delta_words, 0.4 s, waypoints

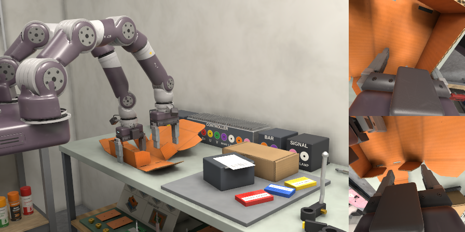R -44 390 1383, 1 100 0, 82 -1 57, 74. L -180 451 1419, 2 100 2, -78 3 -63, 92. Base. Camera 464, -1 21 98, 100 3 0

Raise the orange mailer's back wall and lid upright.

R down 15 away 1 close 1 L left 1 down 10 near 1 tipnear 1 tipleft 1 open 1 B500500500
